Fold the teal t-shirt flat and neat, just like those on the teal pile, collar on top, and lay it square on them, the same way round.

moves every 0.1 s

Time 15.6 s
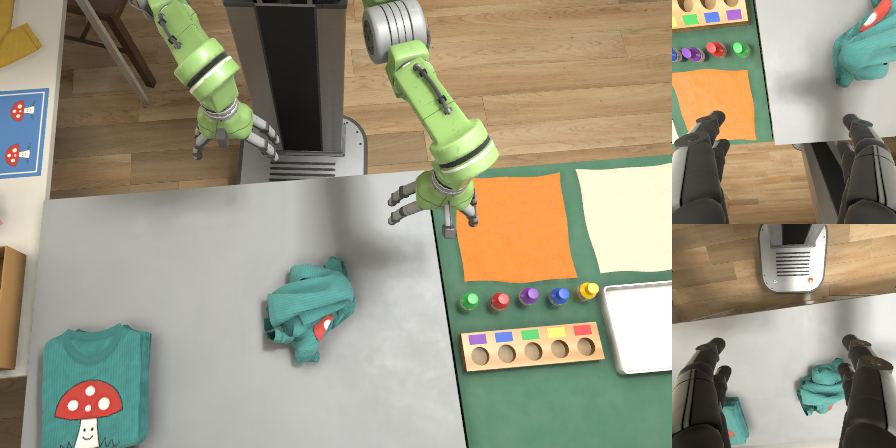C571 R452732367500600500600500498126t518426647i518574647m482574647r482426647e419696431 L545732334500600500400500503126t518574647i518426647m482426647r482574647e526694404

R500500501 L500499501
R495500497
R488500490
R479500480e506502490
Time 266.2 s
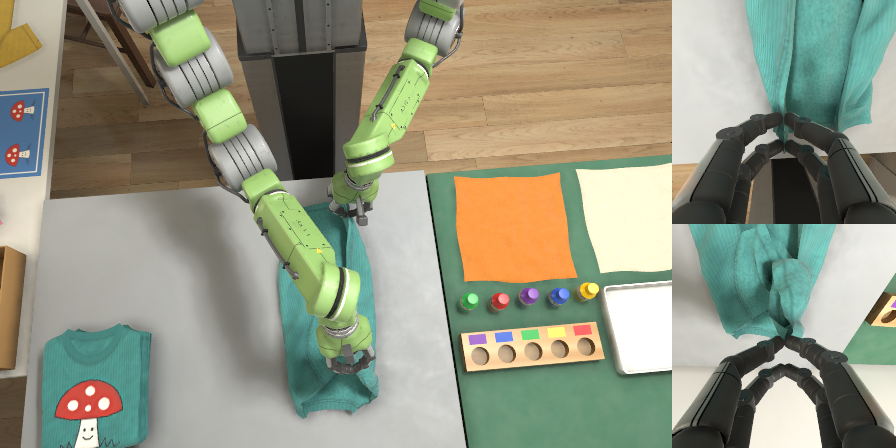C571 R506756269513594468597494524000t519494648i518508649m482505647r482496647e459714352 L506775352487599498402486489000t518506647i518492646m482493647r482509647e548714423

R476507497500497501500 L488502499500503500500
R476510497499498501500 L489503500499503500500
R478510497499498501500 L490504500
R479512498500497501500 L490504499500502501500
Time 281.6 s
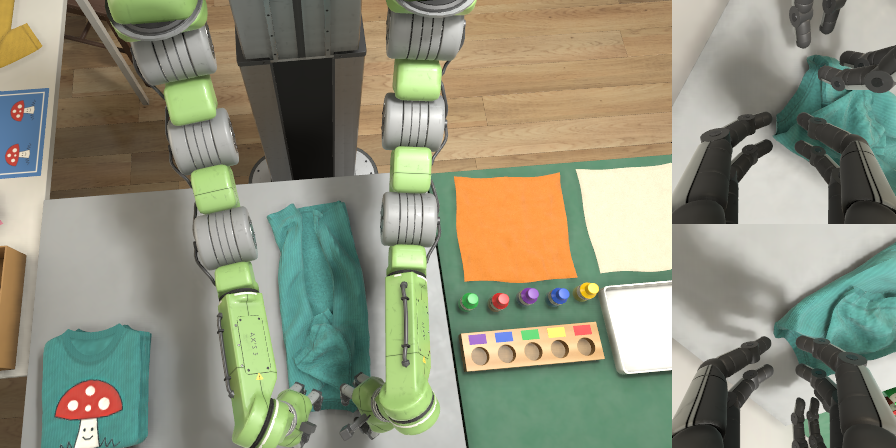C571 R485777244521598502535490593026t519479646i518521647m482521647r482479647e453720318 L512777248473596497445487583027t518521647i518479647m482479647r482521647e532723328

R503517502501502499500 L499516505499503503500
R501517501 L500517503499503502500
R500517501500501500500 L500516501
R500516501 L500517502
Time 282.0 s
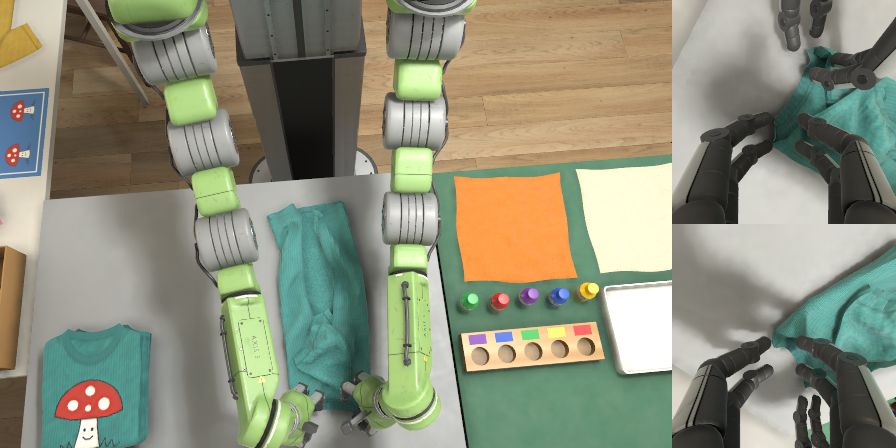C571 R486786244522598503537488592026t519479646i518521647m482521647r482479647e454721317 L512785249470595497449487585027t518521647i518479647m482479647r482521647e533726329

R500513502 L500513502
R500509502 L500509502
R500504502 L500504501
hold
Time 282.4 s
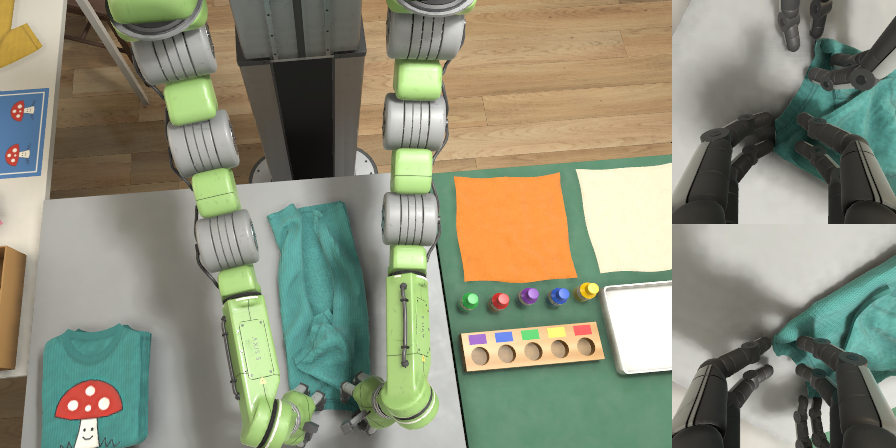C571 R486790244522598503537489592026t519479646i518522647m482521647r482479647e454721317 L512789249470595496449487585027t518521647i518479647m482480646r482521647e533726329

hold
Lm500498501
Rt500500501
R499501502
Rt500502501i500496500m500497500r500503500 Lt500496500i500503500m500500501r500497500
R500502503t500505500i500494500m500495500r500505500 L499502503500500501500t500494500i500505500m500503501r500495500
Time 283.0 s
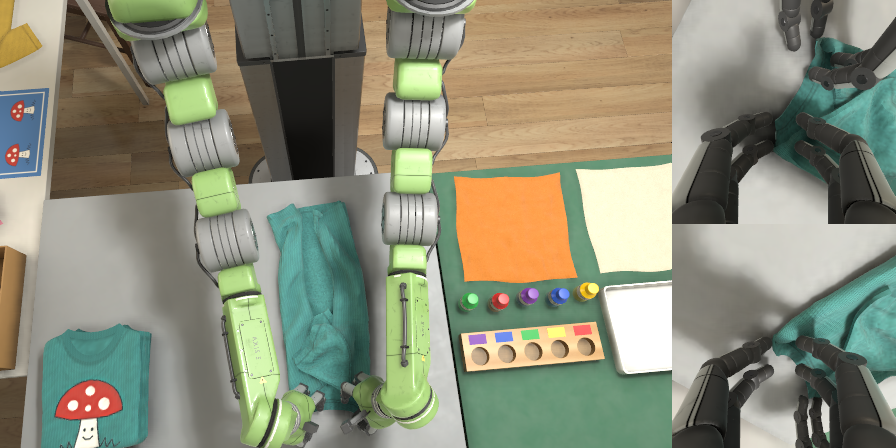C571 R486790244522598503537489592024t519480647i518520647m482520647r482480647e454721317 L512789249470595496449488585023t518519647i518480647m482480646r482520647e533726329

R500503504500500499500t500505500m500495500r500505500 L499503504t500494500
Rt500505500i500494500m500495500r500505500 L498504504t500494500i500505500m500504501r500495500
R500503504t500505500i500494500m500495500r500505500 L498504504501500501500t500494500i500505500m500504501r500495500
R500503504t500505500i500494499m500495500r500505500 Lt500494500i500505500m500504501r500495500
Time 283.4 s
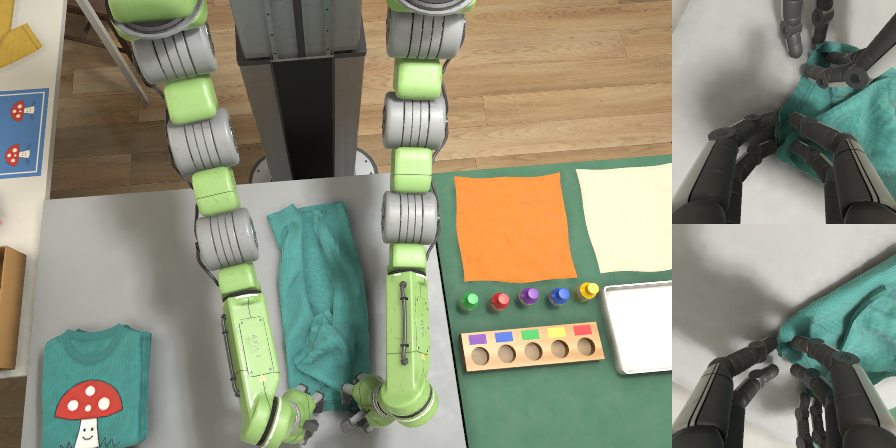C571 R486790245522597502537489592012t518487647i518515647m482514647r482486647e454722318 L511789249469595496449487585009t518511647i518486647m482486646r482515647e533727329

Rt500505500i500493499m500495500r500505500 Lt500494500i500505500m500504501r500495500
R499503502t500505500m500495500r500505500 Lt500494500i500505500m500504501r500495500
Rt500505500i500494500m500494500r500505500 Lt500494500i500505500m500504501r500494500
Rt500505500i500499500m500494500r500506500 Lt500494500i500505500m500505500r500494500
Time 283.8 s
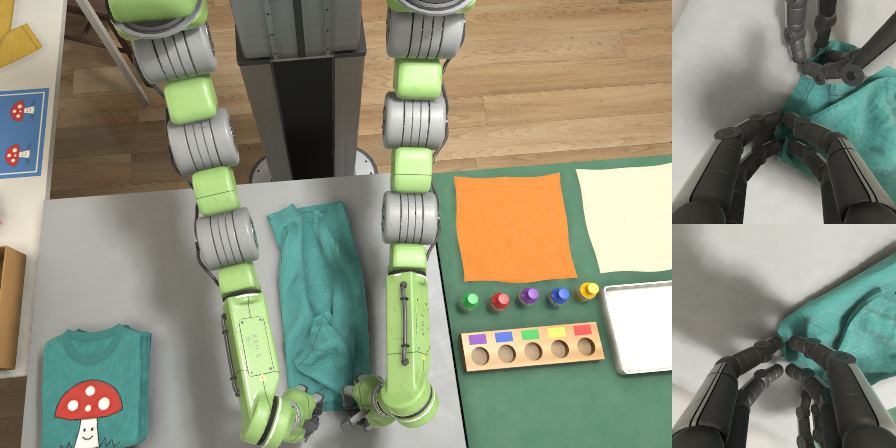C571 R486790245523597503537489592004t518492647i518512647m482508647r482492647e454722318 L511789249469595496449487585000t518506648i518489648m482490647r482512647e533727329

Rt500506500m500494500r500506500 Lt500494499i500507499m500505500r500494499
Rt500507499m500494499r500506499 Li500505499m500506500r500498499
Rt500507499m500493499r500507499 Lt500496498i500503498m500506499r500499499
Rt500513493i500480492m500480490r500520490 Lm500507499
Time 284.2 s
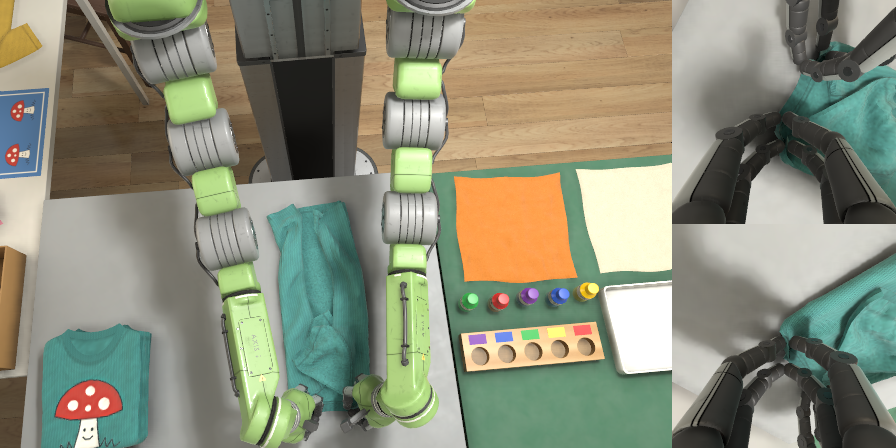C571 R486790245522597503537489592002t518495648i518514647m482506648r482494648e453722318 L511789249469595496449487585000t518505648i518489648m482494647r482512647e533727329

Rt500524485i500464479m500465476r500535476 Lt500491496i500512495m500509496r500491497
Rt500532477i500453467m500455462r500545462 Lt500479489i500529485m500524486r500474487
Rm500456464r500544464 Lt500469480i500543471m500537472r500460474
Lt500466476i500547465m500541466r500456468
Lt500467476
R499502502 L500502503r500456469
R499498502 L500499503i500546466m500540467
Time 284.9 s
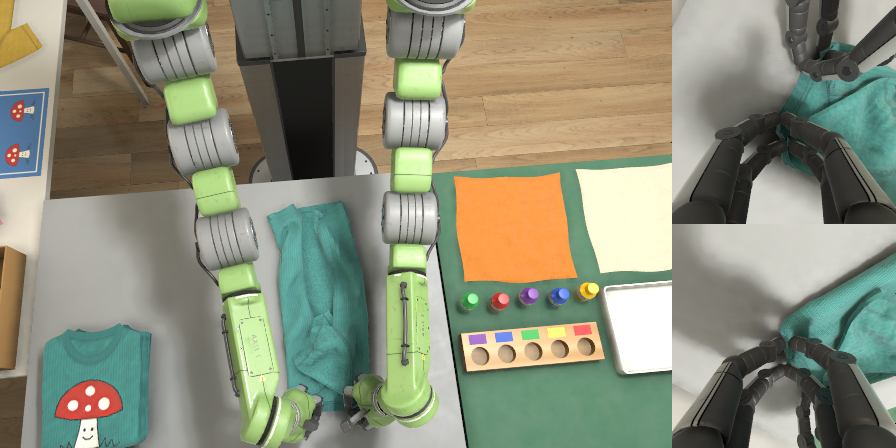C571 R486790245523597503537489592000t518497647i518512647m482505647r482496647e453722318 L511789250469595496449487585000t518503647i518489647m482496646r482512646e533727329

R499493503500499500500 L500494503
R499486504500498500500 L500487504
R499480505499497500500t500526482i500460475m500462472r500538472 L500480506499501499500t500473482i500540474m500535475r500462477
R498478506498496500500t500521488i500468484m500469481r500530481 L500477507498502499500t500478487i500533482m500527483r500470484
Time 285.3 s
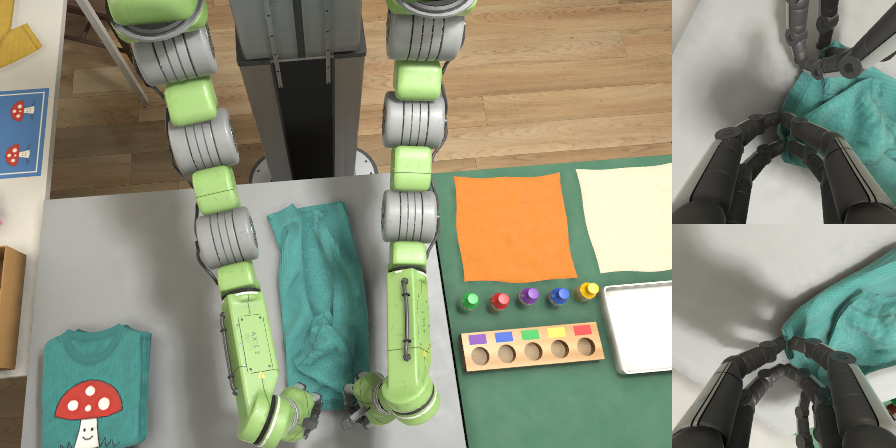C571 R486784246522597503534490593000t518497647i518512647m482505647r482495647e453723319 L511784251470595496450488585000t518503647i518489647m482496646r482512646e533727331

R499478507497495500500t500518490i500473487m500474485r500526485 L500478507498502500500t500481489i500528485m500523486r500474487
R499479508497495499500 L499479507498502500500t500478487i500533482m500527483r500470484
R499481509497495499500t500518490 L499481508498502500500t500483490i500526487m500521488r500477489
R499484508498495500500t500521487i500468483m500469480r500531480 L499484507
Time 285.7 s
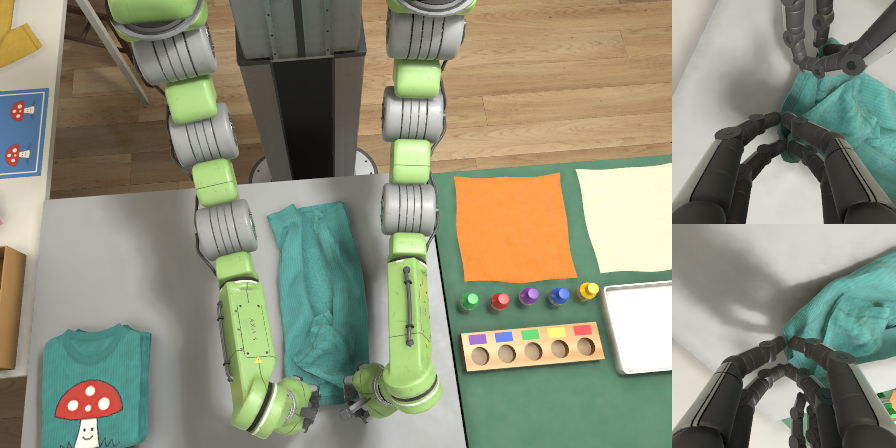C571 R485776249523597500527494596000t518496647i518512647m482505648r482495647e452725323 L511775254469595493452491587000t518504648i518489647m482496646r482512647e533728334

R500488506499496500500t500524485i500464479m500465476r500535476 L499488506499501500500
R500493503t500518490i500472486m500473484r500527484
Rt500516491i500475488m500476486r500524486 Li500526487
L500499501
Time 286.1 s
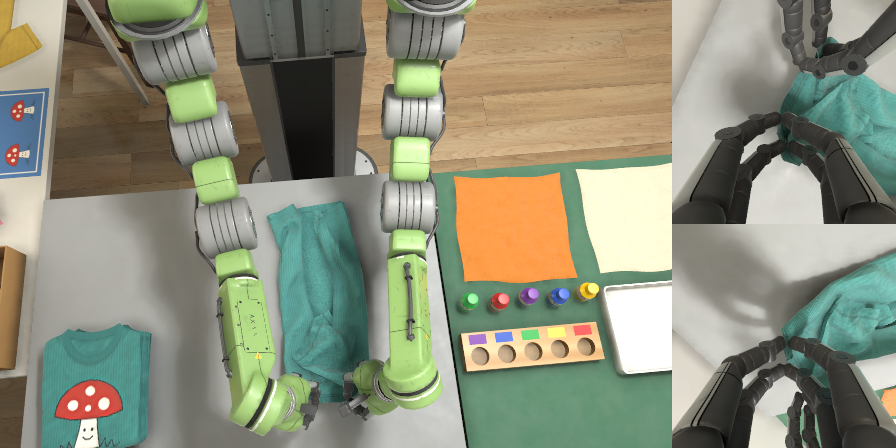C571 R485773250523597500525494597000t518496647i518512647m482505648r482495647e452725324 L511773255469595493452491587000t518504647i518489647m482495647r482512647e533728335

L500499501
Rm500475486
hold
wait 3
R499493505499499500500 L500493505499501499500
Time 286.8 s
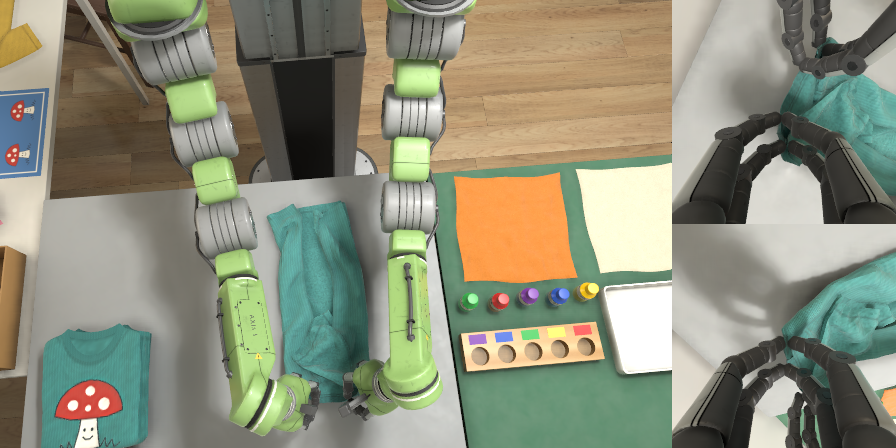C571 R485773250523597500525494597000t518496647i518512647m482505648r482495648e452725324 L511773255469595493452491587000t518504647i518489647m482495647r482512647e533728335

R499485509498498500500 L499485508498503499500
R499477514496496500500 L498477513496504499500
R499472517496495500500 L497472517496505499500
R498471520496494500500t500520489i500471485m500471483r500529483 L497470520496506499500t500480489i500528485m500523486r500474487e499503510
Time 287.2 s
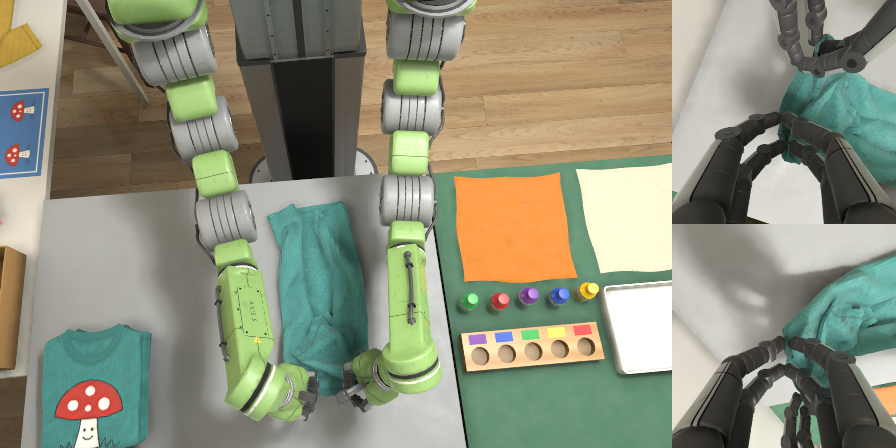C571 R485767253523597497521498598000t518496647i518512647m482505648r482495648e452726329 L511767258470595490456495590000t518504647i518489647m482495647r482512647e532729339

R497472521496494500500t500523486i500467481m500467478r500533478 L497471521496506499500t500477487i500532482m500527483r500470484
R497474523496494501500t500525484i500463478m500464475r500536475 L497474522495506499500t500475484i500536478m500531479r500466480
R497475524496493501500t500528481i500459473m500460470r500540470 L496475524495507499500t500472482i500540474m500535475r500463477
R497477526495493500500t500531479i500456470m500457466r500542466 L496476526495507498500t500469479i500543470m500538471r500460473
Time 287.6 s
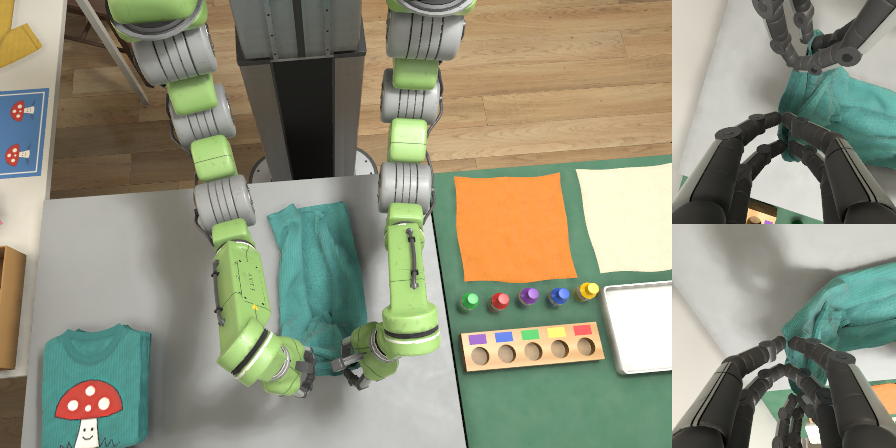C571 R484754263523597492511506599000t518496647i518512647m482505647r482495647e450726336 L509754268471594485465504594000t518503647i518490647m482495646r482511646e532730346

R497478528495493500500t500532477i500455468m500456464r500544464 L496477527495507498500t500467477i500546466m500541467r500457469
R497479530495493500500 L496480529494507498500
R497481529494493501500 L496482529494507498500
R497486524494494501500 L496486525495505498500
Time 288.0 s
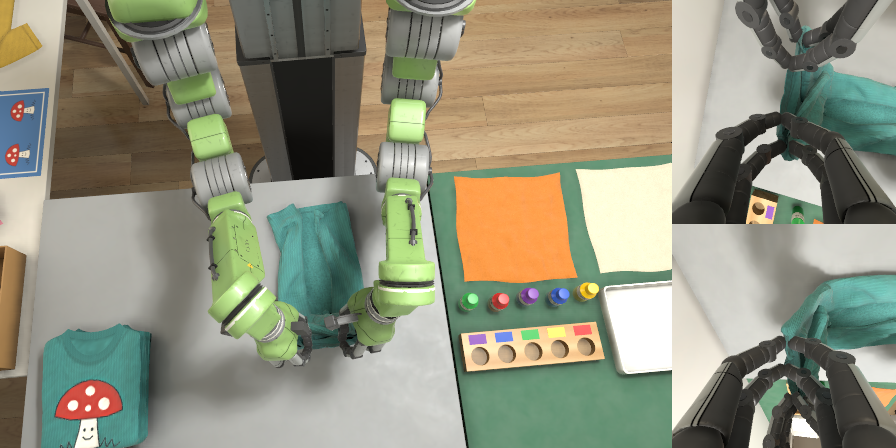C571 R483745275524596485501515599000t519496647i518512647m482505647r482496647e448726347 L508745279472594479475514596000t518503647i518490647m482496646r482511646e531730356

R497491518496496500500 L497490518496504499500
R498496510t500530480i500457471m500459468r500541468 L498495509t501470479i500543470m500538470r500459472
Rt500524485i500465479m500465476r500534476e498489507 Lt501475485i500535479m500531479r500467481e501484513
Rt500518490i500473487m500473485r500526485 Lt501481490i500527486m500523487r500475488e502484511
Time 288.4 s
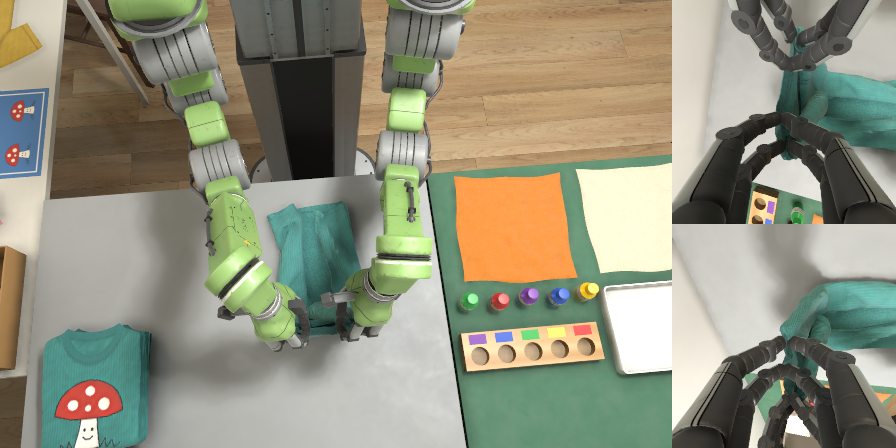C571 R482743280525595482498519598000t519496647i518512647m482505647r482495647e447724353 L507742284472593476478518596000t518503647i518490647m482495646r482511646e531730360

Rt500516491i500475488m500476486r500524486 L500500501t501483491i500525488m500521488r500477489
R500499501
Rt500517491m500475486 Li500526487e501485512
hold
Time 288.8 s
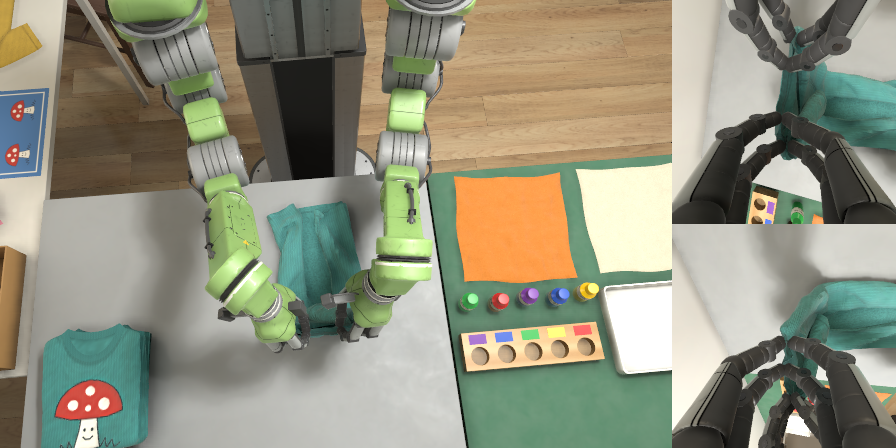C571 R482743279525595483498518598000t519496647i518512647m482505648r482495647e447723353 L507742284472593477478517596000t518504648i518490648m482495647r482511647e531730360

hold
R500499499 L501499499 B499500500
R501499498 L501499498 B497500500
R501499497 L501499497 B495499500
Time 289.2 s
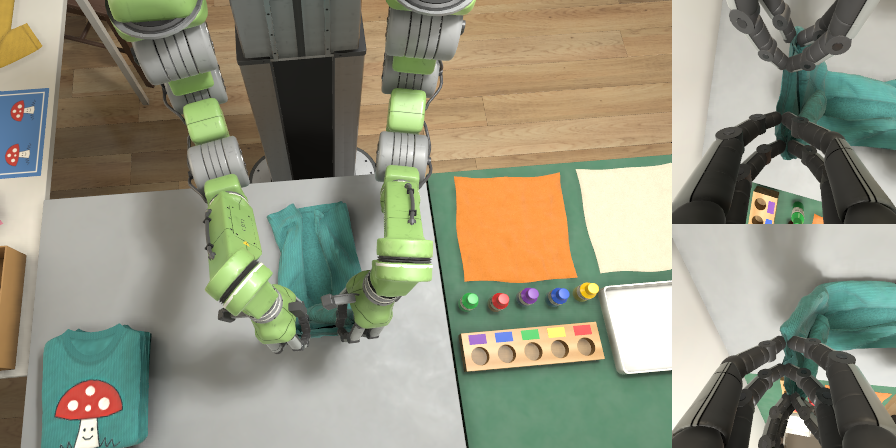C571 R482743279525595483498518598000t519496647i518512647m482505648r482495647e447723353 L507742284472593477478517596000t518504648i518490648m482495647r482511647e531730360

R501499496 L501499496 B494499500
R501499495 L501499495 B493499500
R501500493 L502499493 B492499500
R503499491499500500500 L503500491 B491498500
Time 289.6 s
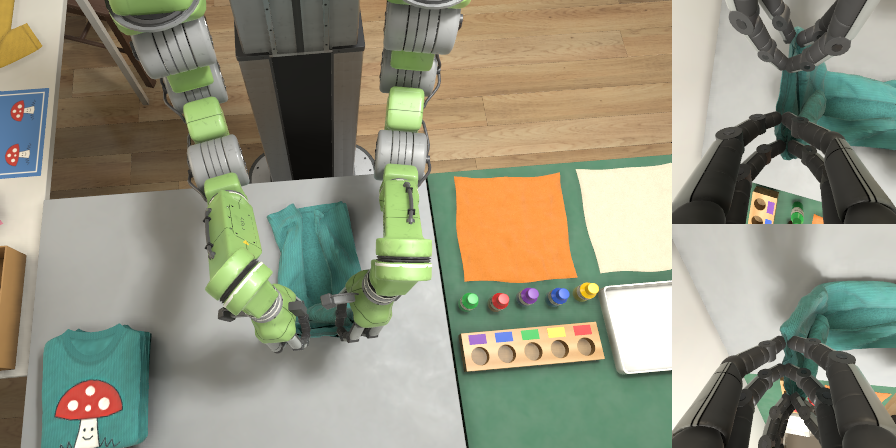C571 R482743279525595483498518598000t519496647i518512647m482505648r482495647e447723353 L507742284472593477478517596000t518504648i518490648m482495647r482511647e531729361

R503499491 L503499490499500500500 B489498500
R502499490 L503499490 B488499500
R502499489 L503499490 B487499500
R503499488 L503498489 B487498500
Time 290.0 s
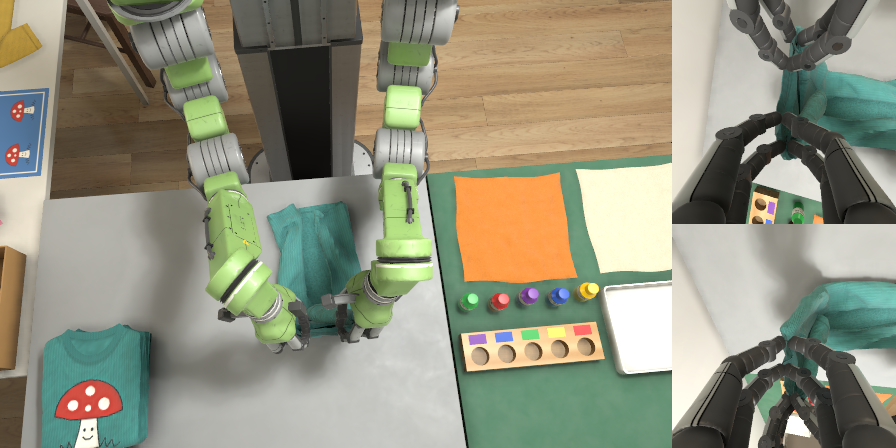C571 R482743279525595482498519598000t519496647i518512647m482505648r482495647e447722354 L507742284472593476478518596000t518504648i518490648m482495647r482511647e530728362

R504500487 L503499487 B486498500
R503499486 L503499486 B485498500
R503499486 L504500485 B484498500
R504499486 L504499486 B484497500
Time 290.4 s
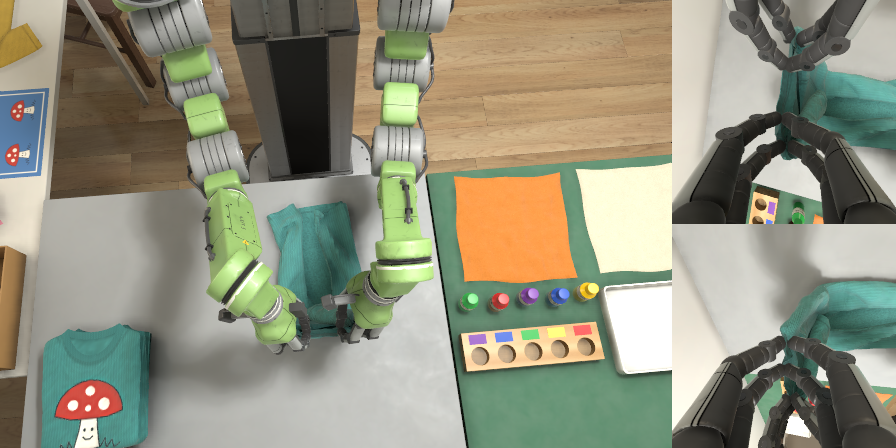C571 R482743279525595483498519598000t519496647i518512647m482505648r482495647e447720355 L507743283472593477478518596000t518504648i518490648m482495647r482511647e529727363

R504499486 L504498486 B484498500
R503499484 L504499485 B483498500
R504499484 L504500484 B483498500
R504499484e502496492 L504499484e501498483 B483497500
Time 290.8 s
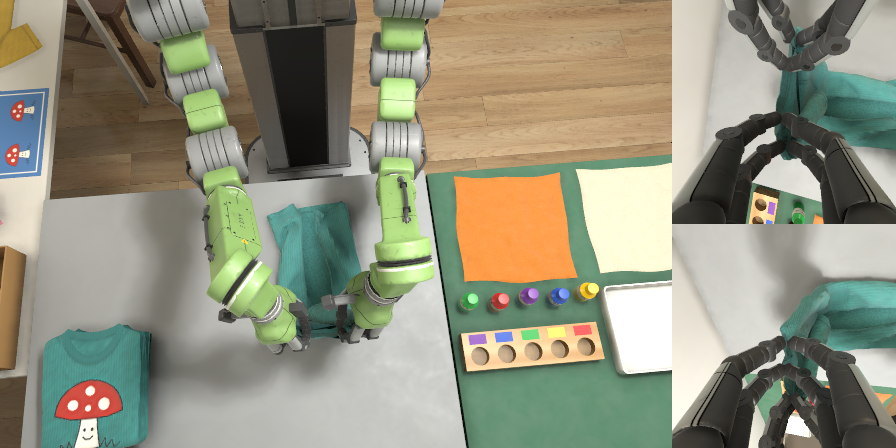C571 R482743279525595483498519598000t519496647i518512647m482505648r482495647e447718356 L507743283472593477478518596000t518504648i518490648m482495647r482511647e528725364

R504498485 L504498485 B483497500
R503499485 L504499485 B483498500
R503498485 L504498485 B483498500
R504499486 L504499486 B484498499
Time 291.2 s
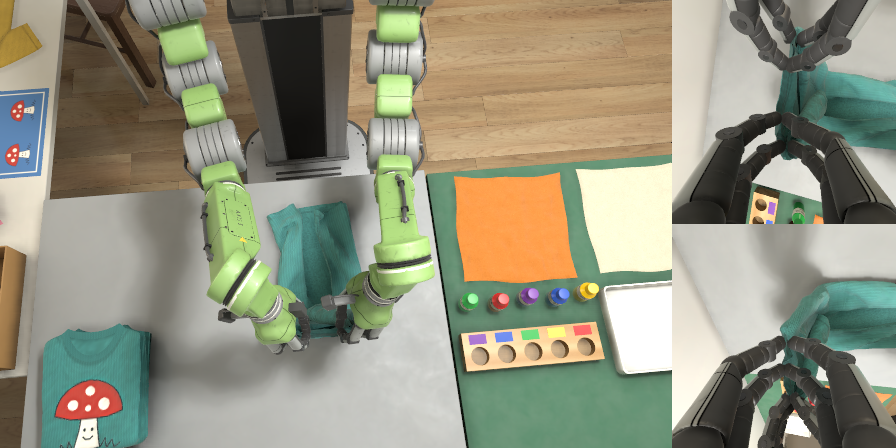C571 R482743279525595483498519598000t519496647i518512647m482505648r482495647e447715358 L507742283472593477478518596000t518504648i518490648m482495647r482511647e527723365

R504499486 L504499486 B484498500
R503499486 L503499487 B485498500
R503499487 L503499487 B486498500
R503499488 L503499488 B486498500
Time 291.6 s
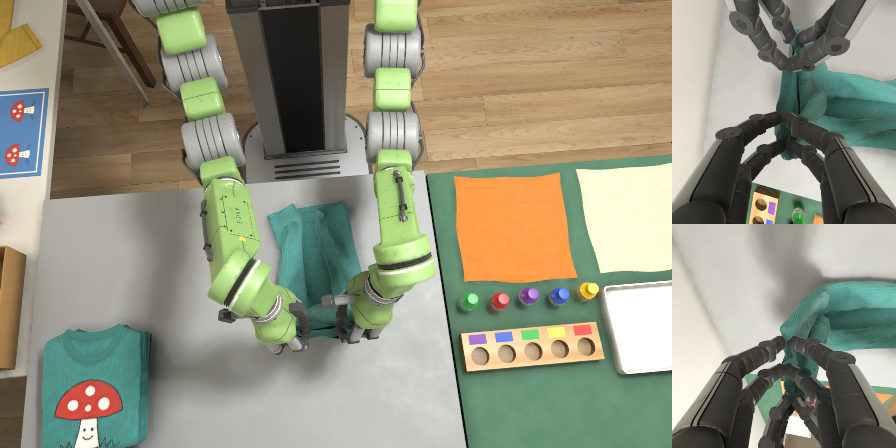C571 R482743279525595482498519598000t519496647i518512647m482505648r482495647e446712359 L507743283472593477478518596000t518504648i518490648m482495647r482511647e526720366

R503499489 L503499489 B487498500
R502499490 L503499491 B488498500
R502498491 L502498491 B490498500
R502499492 L502499492 B491499500
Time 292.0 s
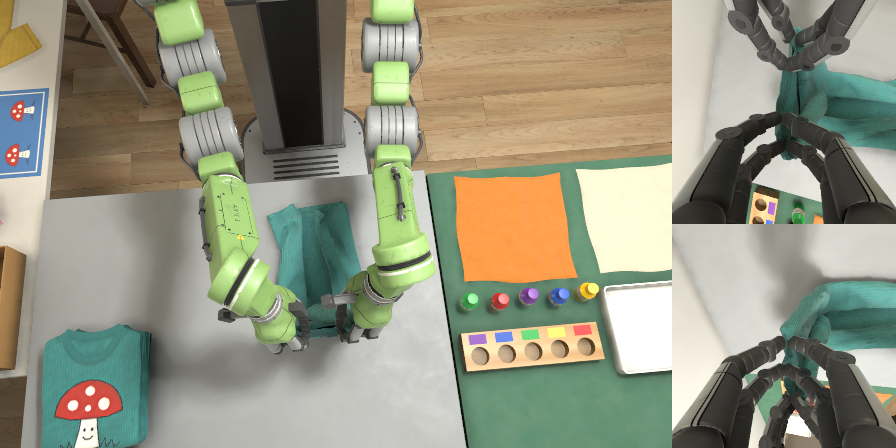C571 R482743279525595482498519598000t519496647i518512647m482505648r482495647e446709360 L507742284472593476478518596000t518504648i518490648m482495647r482511647e525718368

R502499493 L502499493 B492499500
R502500495 L502499494 B493499500
R501499496 L502499496 B494499500
R500499498 L501499498 B495500500
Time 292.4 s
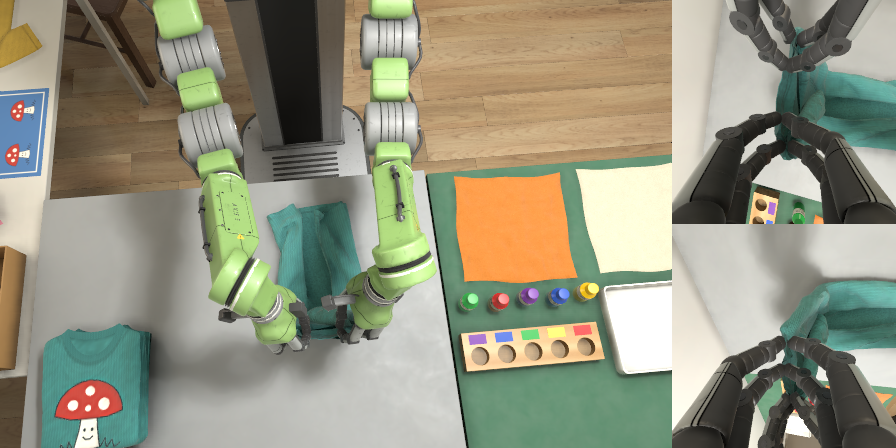C571 R482743279525595482498519598000t519496647i518512647m482505648r482495647e446707361 L507742283472593476478518596000t518504648i518490648m482495647r482511647e525716369

R500498499 L500499499
R500499500
hold
hold
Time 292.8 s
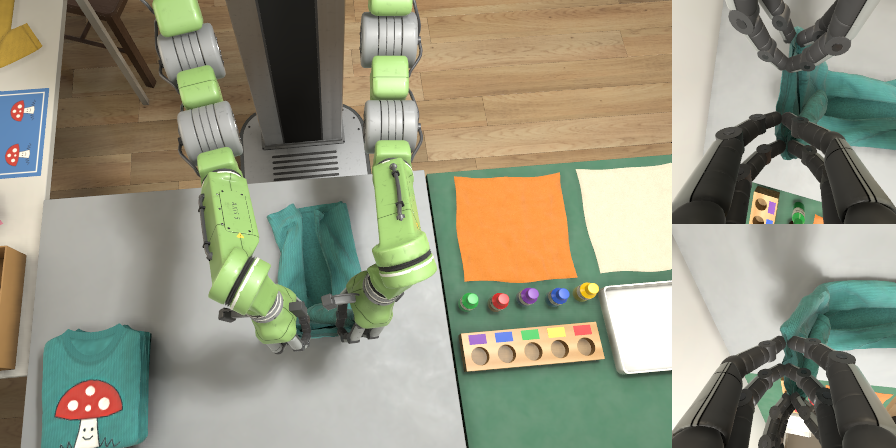C571 R482743279525595482498519598000t519496647i518512647m482505648r482495647e446706361 L507742283472593476478518596000t518504648i518490648m482495647r482511647e525715369

hold
hold
hold
R500499502
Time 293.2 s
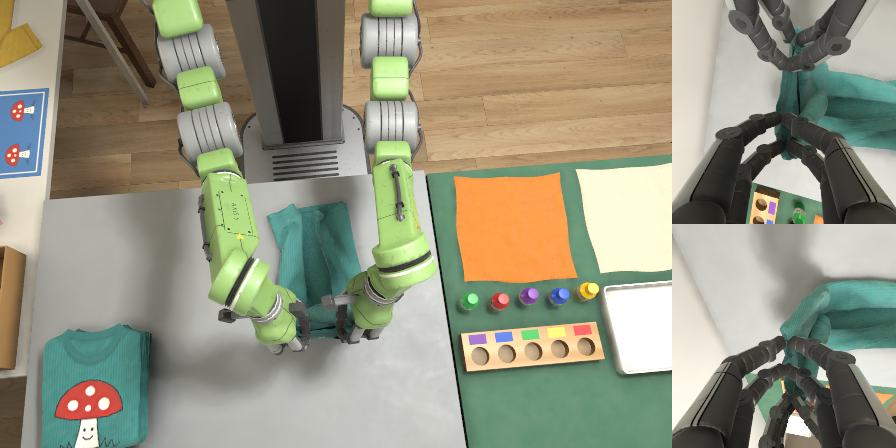C571 R482743279525595482498519598000t519496647i518512647m482505648r482495647e446707361 L507742283472593476478518596000t518504648i518490648m482495647r482511647e525715369

hold
hold
hold
hold
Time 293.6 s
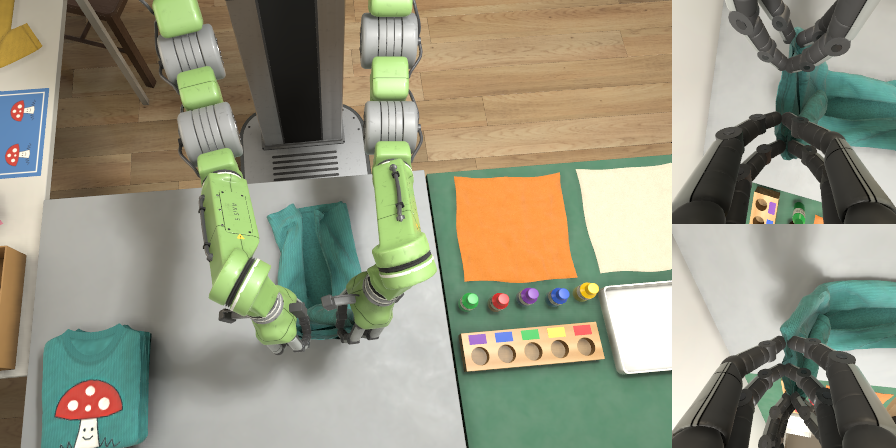C571 R482743279525595482498519598000t519496647i518512647m482505648r482495647e446707361 L507742283472593476478518596000t518504648i518490648m482495647r482511647e525715369

R499495508499499500500 L499495508499501500500
R497491516499498500500 L498491516499502499500
R496488525499497500500 L497488524498503499500
R495488531498496501500t500518490i500473487m500473484r500527485 L496487530498503499500t500480489i500528485m500524486r500475487
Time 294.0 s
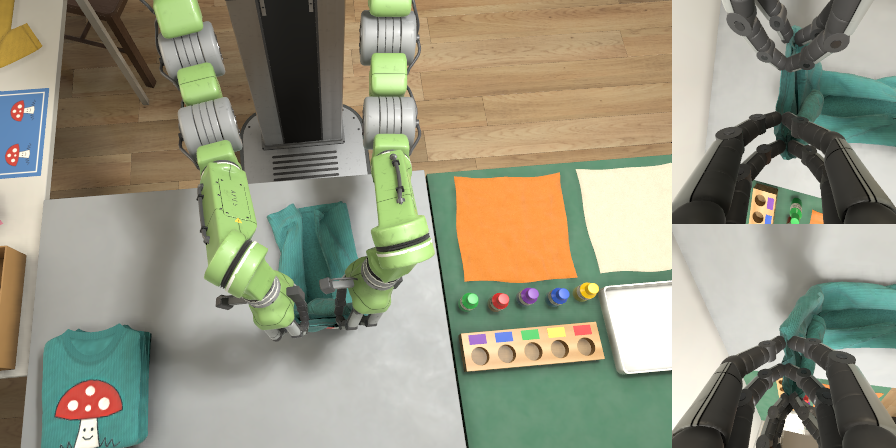C571 R481739286525595481495521598000t519496647i518512647m482505648r482495647e445709365 L506739290472593475481521596000t518504648i518490647m482495647r482511647e524717373

R495492535497496501500t500521487i500469483m500469480r500531480 L496492534497504499500t500477487i500532482m500528483r500471484
R495497536497496501500t500524485i500465479m500465476r500534476 L495497535496504499500t500474484i500536478m500531479r500467480
R494500536496496500500t500527483i500461476m500462473r500538473 L495500535496504498500t501472482i500539474m500535475r500463477
R495501535496496500500t500530480i500458472m500459468r500541468 L494501534496504498500t501469479i500543470m500538471r500460473
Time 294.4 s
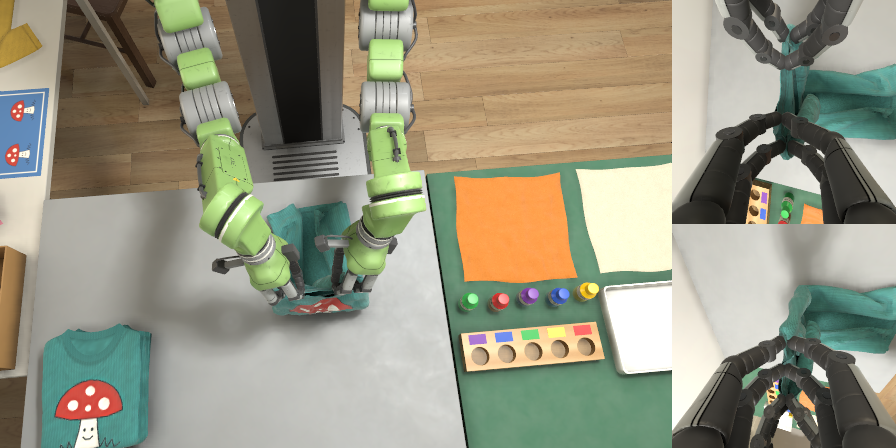C571 R479738300526594476489527596000t519496647i518512647m482505648r482495647e443717377 L505738304473591470487527595000t518503647i518490647m482495646r482511646e523724385

R495505534496496501500t500532477i500455468m500456464r500544464 L494505532496504498500t501467476i500545466m500541467r500457469
R495510532495495501500 L495511531495505498500
R495517530495495501500 L495517530495505498500
R495522530495495502500 L495521529495505498500
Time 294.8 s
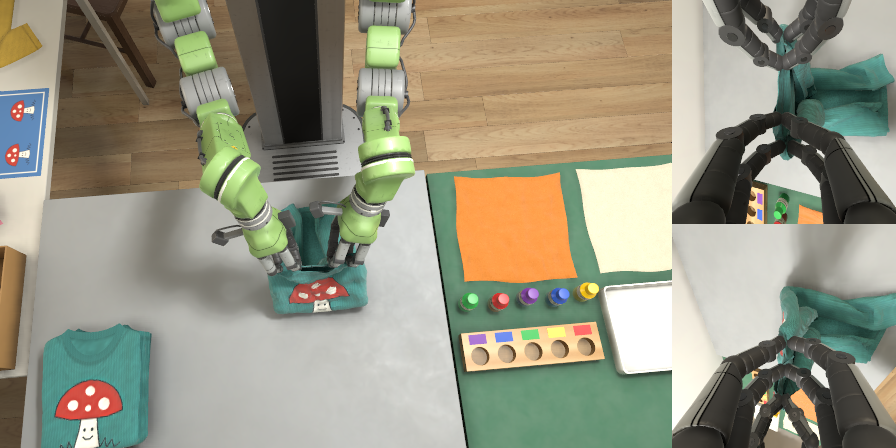C571 R477743313526592471483534592000t519496647i518512647m482505647r482496647e439726391 L503743317473590465494535593000t518503647i518491647m482495646r482511646e523733398

R495524529495495502500t500530480i500458471m500458468r500541468 L496524528495505497500t500470479i500542470m500539470r500460472
R496524529495495501500t500524485i500465480m500465477r500534477 L496525528495505497500t500475485i500535479m500532479r500467481
R496523528495495501500t500518490i500473487m500473484r500526485 L496523528495504498500t501481489i500527486m500524486r500475487
R495522529495496501500t500517491i500475488m500476486r500524486 L495522528496504498500t501483491i500525488m500521488r500477489
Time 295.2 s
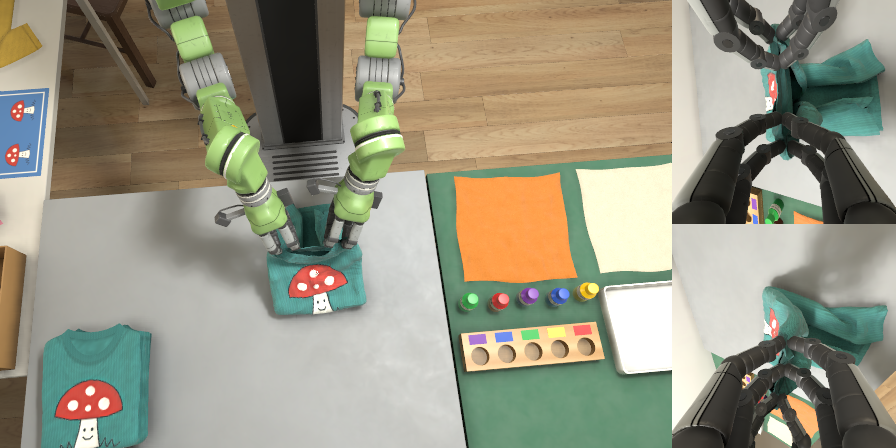C571 R475753325527590465476541588000t519496647i518512647m482505648r482495647e435736406 L501753329474587459501543590000t518504648i518490647m482495647r482511646e523744413

R495521529495496501500 L495521528496505497500
R496521528496495502500 L496521528496505497500
R496521528496495502500m500475486 L496522527496504497500
R495522528496496501500 L496522527496504498500
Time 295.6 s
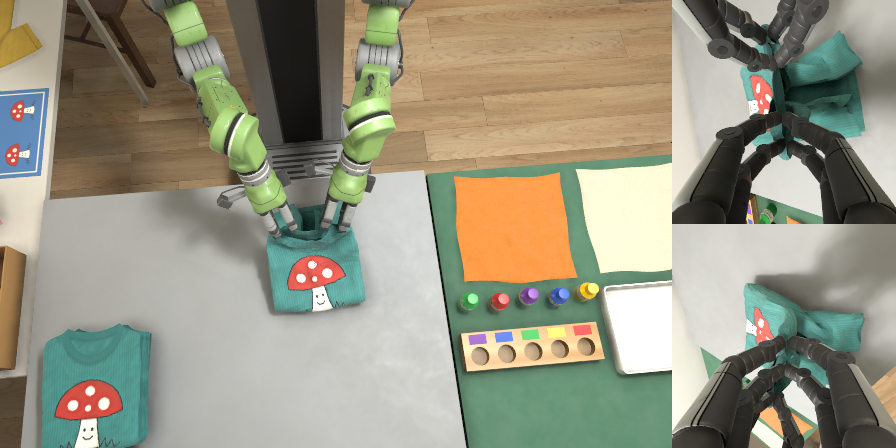C571 R474761335527588462470546584000t519496647i518512647m482505648r482495647e429743422 L499761339475586456508547588000t518504648i518490647m482495647r482511646e523751429

R495522528496496501500 L496521527495504498500
R495522528495496502500 L496521528495505497500
R495521528495496502500 L496522528495504497500
R495520527495496501500 L495521528496504498500
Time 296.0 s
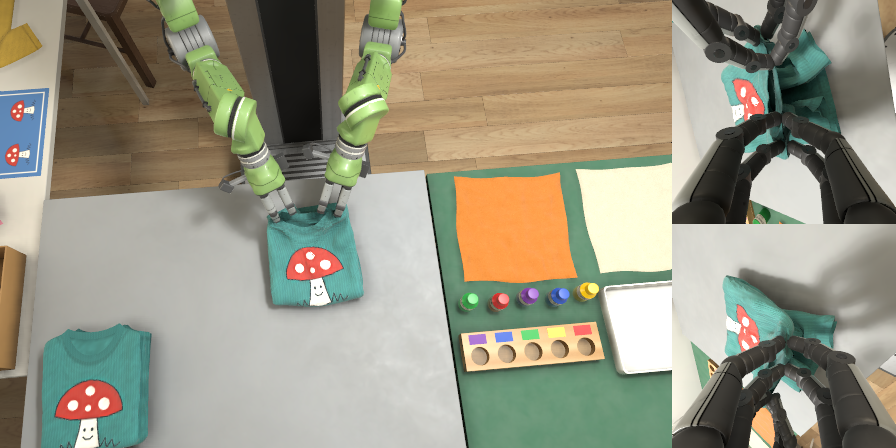C571 R471772348528586457463551578000t519496647i518512647m482505648r482495647e422746437 L497772351475583451516554583000t518504648i518490647m482495647r482511646e526755447

R496517522496496501500 L496517523497503498500
R497512516 L497512516497502498500
R499506509499499500500 L499506508
L500502503
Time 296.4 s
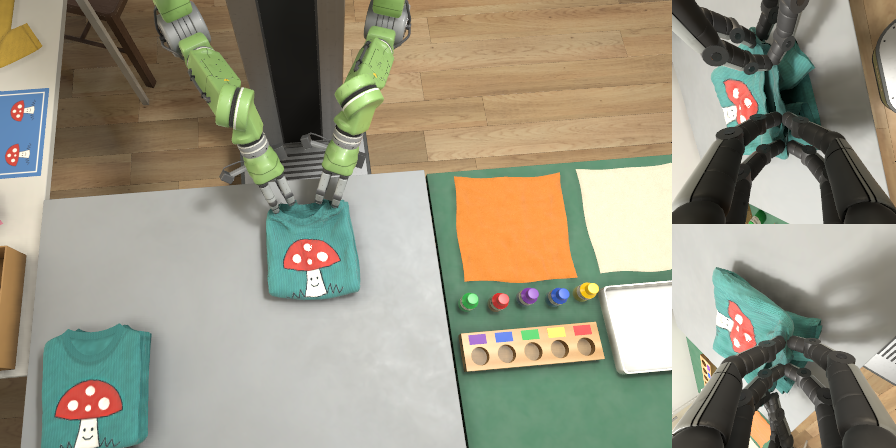C571 R471776354529584454461554575000t519496647i518512647m482505648r482495647e416746446 L497776357476582449519556581000t518504648i518490647m482495647r482511646e530754458

R500501500
hold
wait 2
L500500500
L500500499
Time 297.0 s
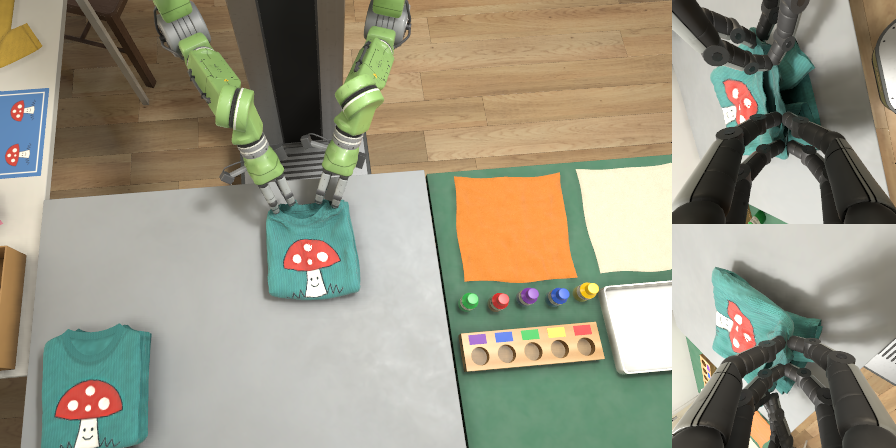C571 R471776354529584455461554575000t519496647i518512647m482505648r482495647e416746446 L496776357476582449519556581000t518504648i518490647m482495647r482511646e530754458

hold
hold
hold
hold
R500502502499499501500 L500503503499501500500
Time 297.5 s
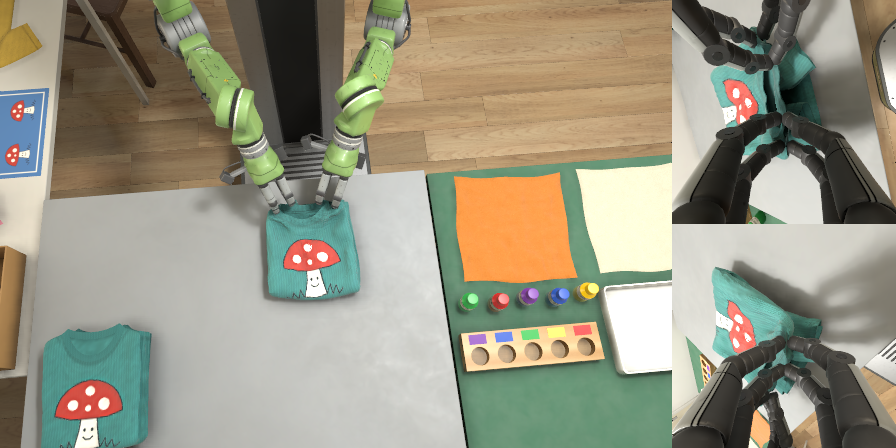C571 R471776354529584455461554575000t519496647i518512647m482505648r482495647e416746446 L496776357476582449519556581000t518504648i518490647m482495647r482511646e530754457

R501506503497499501500 L500506506498502499500
R501510505496498501500 L501510508497502498500
R501513507496498501500 L501513510496502498500
R501515507496499501500 L501515511496502499500
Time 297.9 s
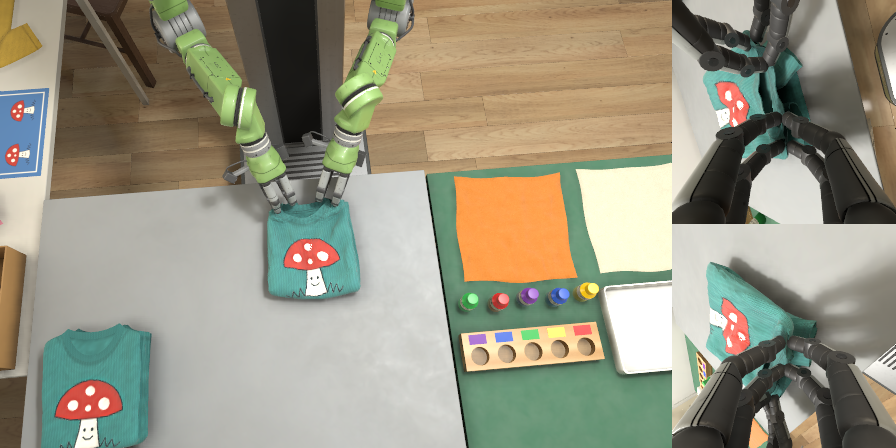C571 R471781356528582451458557571000t519496647i518512647m482505648r482495647e413747449 L497781360476580446523559577000t518504648i518490647m482495647r482511646e532753464

R502515507496499500500 L501514510496501499500
R501512505 L501512507
R500509504 L501509505t500481490
R500505502 L500505503499500500500
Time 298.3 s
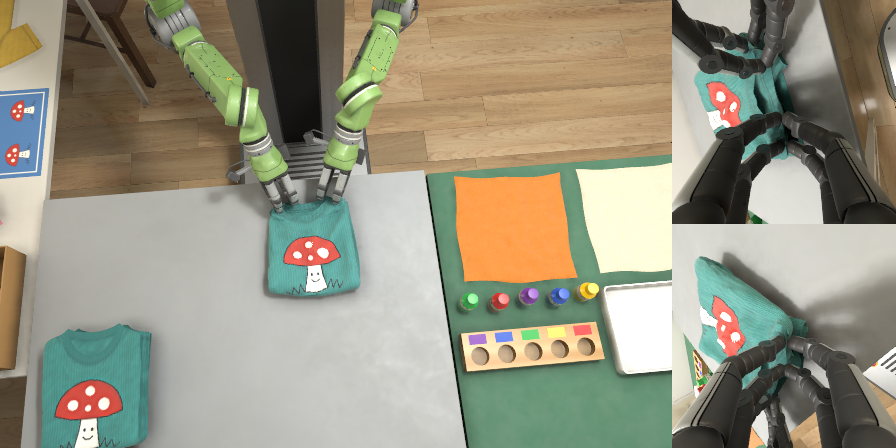C571 R471785358529581449457559569000t519496647i518512647m482505648r482495647e409747452 L497785363476579444524561576000t518504648i518490647m482495647r482511646e535751470

L500502501
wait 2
R500500500
hold
R500501499
hold
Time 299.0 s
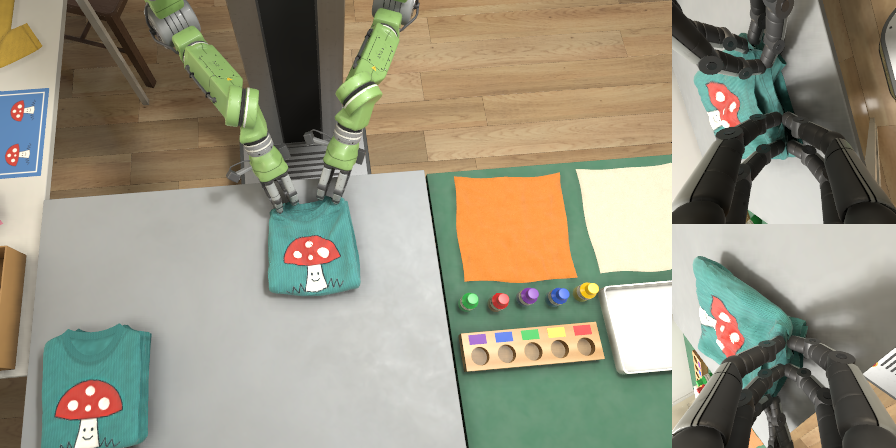C571 R471786358529581449457559569000t519496647i518512647m482505648r482495647e409747452 L497786363476579443524562575000t518504648i518490647m482495647r482511646e535751471

hold
hold
hold
hold
hold
hold
Li500525487
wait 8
R500500502r500524486 L500500501t500482490
R500500503t500511494i500481492m500483490r500517490 L499500503t500488493i500519491m500515491r500483492
R500500504t500498497i500494497m500498496r500501496 L499500504501500500500t500502497i500505496m500501497r500496497
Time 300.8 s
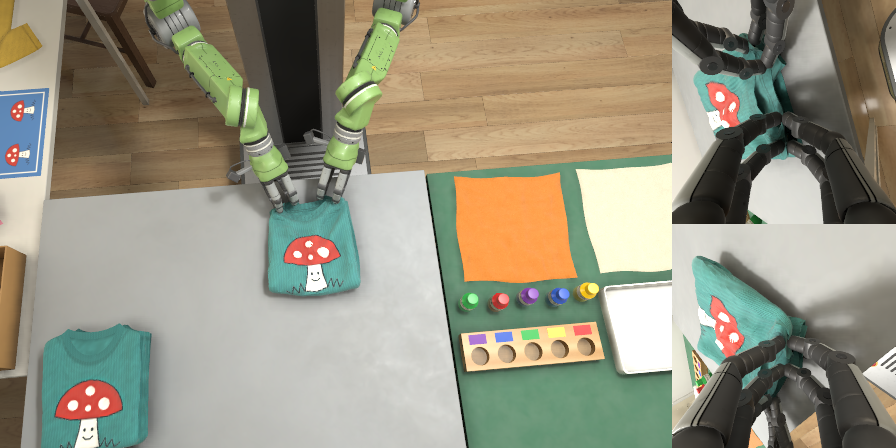C571 R471786358529581449457559569000t519496647i518512647m482505648r482495647e409747452 L497786363476579443524562575000t518504648i518490647m482495647r482511646e535751471

R499500504499501499500t500488499i500505499m500511499r500489499 L500500503t500512499i500494499m500489500r500506500
R499500503t500487500i500507500m500512500r500488500 L500500502t500513500i500491500m500488501r500508501
R500500501500500500500t500489501i500509501 Lt500511500i500490501m500488501r500509501
Rt500496501i500505501 L500500500t500504500m500494501r500504501
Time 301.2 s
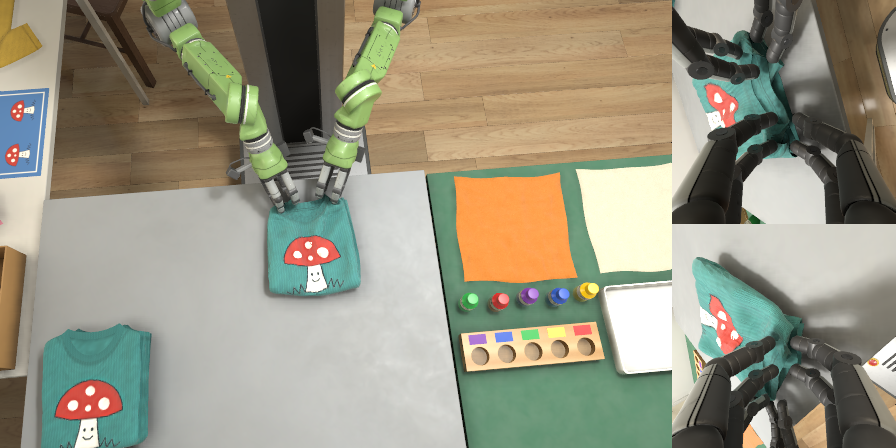C571 R471786360529580448458559569018t519482647i518516646m482516647r482484646e408746453 L497786364476579444524561576018t518518647i518484646m482484647r482517647e536751471

Ri500502500 Li500498500m500498500r500501500
Rt500501500 Lt500499500
Lm500501500
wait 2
R499498508501501499500 L499498508501498502500
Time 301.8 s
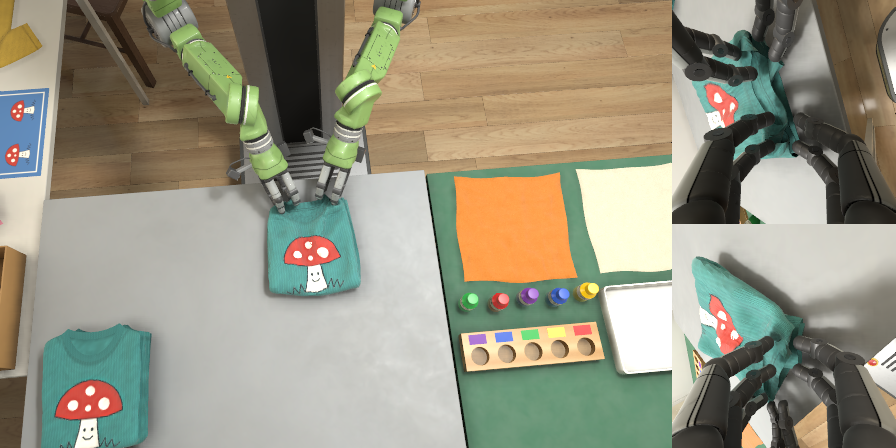C571 R471786359529581448458559569020t519482647i518518646m482518647r482483647e408746453 L497786364476579444524561576020t518518647i518482646m482482647r482518647e536751471

R498494514503503499500 L498494514502496503500
R496482510507505499500 L499483510506494503500
R496472501510506499500 L502472500509493502500
R497472491511507500500 L504472492512492501500e482512463
